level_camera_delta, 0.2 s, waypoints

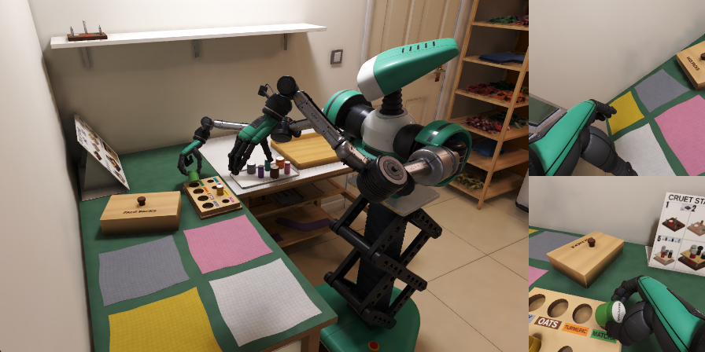R -309 724 1406, 20 87 -44, -95 5 -32, 35, tips 15 24 124, 24 73 125, 6 75 125, -10 43 56, -22 42 51. L -35 439 905, 0 100 0, 86 0 50, 96, tips 15 12 123, 21 -106 124, 4 -106 125, -13 -107 122, -28 -104 102. Base. Camera 815, 0 47 88, 100 0 0

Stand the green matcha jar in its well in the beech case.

R501499498511498505485t501513497i499494499m500493498r500500500l500500500 L500500500 B500500500
